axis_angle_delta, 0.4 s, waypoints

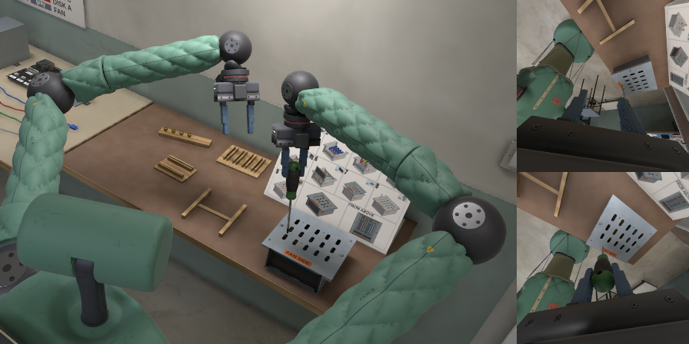R 670 -23 287, -19 -21 -96, 74 -68 0, 32. L 676 157 325, -34 -41 -85, 76 -65 0, 54. Base. Camera -243 -411 1034, 70 37 -61, 55 -82 13

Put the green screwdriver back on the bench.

right position: -1.0 -0.5 0.0; rotation: -0.21 0.09 0.97 41.4; gripper: 0.0
left position: -0.1 0.1 0.1; rotation: -0.69 -0.72 -0.08 0.1
base: 0.0 0.0 0.0
